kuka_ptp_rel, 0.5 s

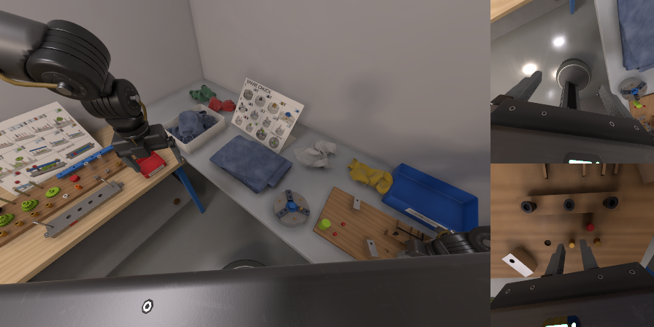R joints 62 92 -125 101 -27 -8 -58, 174 -623 42, 0 0 -100, -49 -87 0, 29. L joints 129 32 -126 128 -60 18 -167, 431 238 369, 0 0 -100, 22 -97 0, 110. Torso joints 922. Base. Camera 124 -4 759, 60 -3 -80, -6 -100 0

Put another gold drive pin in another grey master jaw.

R: PTP_REL {A1 -1.08, A2 -1.51, A3 -0.86, A4 -1.23, A5 1.98, A6 0.28, A7 0.51}
L: PTP_REL {A1 -0.02, A2 -0.04, A3 0.00, A4 -0.06, A5 0.00, A6 0.02, A7 -0.01}
